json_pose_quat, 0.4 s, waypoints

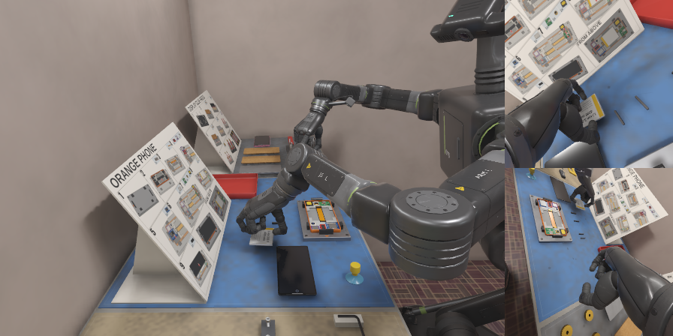R 478 -158 107, 0 0 -100, 55 83 0, 15, tips 17 26 107, 17 68 108, 6 44 74, -10 40 66, -21 39 59. L 562 223 26, 0 0 -100, -99 -11 0, 30, tips 16 -15 108, 16 -78 108, 7 -44 67, -10 -42 60, -22 -40 54. Base. Camera 399 875 470, 25 -90 -37, -97 -25 -5
{"right": {"position": [0.478, -0.158, 0.107], "rotation": [0.001, 0.288, 0.958, 0.001], "gripper": 0.015, "thumb": [0.017, 0.026, 0.107], "index": [0.017, 0.068, 0.108], "middle": [0.006, 0.044, 0.074], "ring": [-0.010, 0.040, 0.066], "little": [-0.021, 0.039, 0.059]}, "left": {"position": [0.562, 0.223, 0.026], "rotation": [0.001, -0.746, 0.665, 0.001], "gripper": 0.030, "thumb": [0.016, -0.015, 0.108], "index": [0.016, -0.078, 0.108], "middle": [0.007, -0.044, 0.067], "ring": [-0.010, -0.042, 0.060], "little": [-0.022, -0.040, 0.054]}, "base": [0.000, 0.000, 0.000]}

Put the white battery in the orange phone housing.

{"right": {"position": [0.479, -0.158, 0.107], "thumb": [0.017, 0.026, 0.106], "ring": [-0.010, 0.041, 0.066]}, "left": {"position": [0.542, 0.204, 0.035], "rotation": [0.004, -0.588, 0.809, -0.001], "gripper": 0.016, "thumb": [0.016, -0.023, 0.107], "index": [0.017, -0.070, 0.106], "middle": [0.007, -0.045, 0.064], "ring": [-0.010, -0.043, 0.056], "little": [-0.022, -0.041, 0.052]}}
